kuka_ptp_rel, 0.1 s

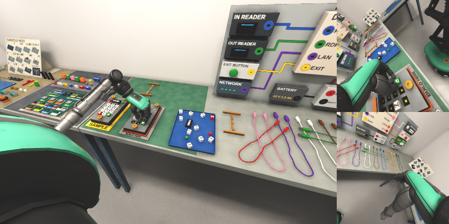R joints 118 106 -67 134 -89 103 -137, 289 -397 362, -1 1 -100, 94 -34 -1, 96, tips 15 -12 123, 21 106 124, 4 106 125, -13 107 122, -28 104 102. L joints 17 55 2 83 90 -95 -76, 428 419 60, 0 0 -100, -26 96 0, 5, tips 15 -32 124, 16 -61 125, 6 -44 73, -10 -40 64, -21 -39 58. Torso joints 321. Base. Camera 97 47 506, 64 43 -64, 54 -84 -3

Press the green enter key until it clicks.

R: PTP_REL {A1 -0.03, A2 -0.07, A3 -0.03, A4 -0.03, A5 -0.04, A6 -0.01, A7 0.03}
L: PTP_REL {A1 -0.26, A2 -0.24, A3 0.51, A4 2.40, A5 -0.22, A6 0.89, A7 3.73}
L: GRIP(16.2)
L: SET_ring({ring_x 0.0, ring_y 0.1, ring_z 1.4})
L: SET_little({little_x -0.2, little_y -0.7, little_z 1.4})
